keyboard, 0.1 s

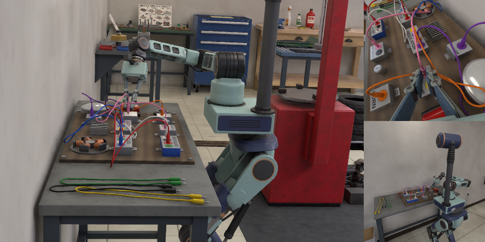R -177 472 1997, -6 73 -68, -100 0 8, 11. Base. Camera 548, 1 25 97, 100 -5 0

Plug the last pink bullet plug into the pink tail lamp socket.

> f3 x11
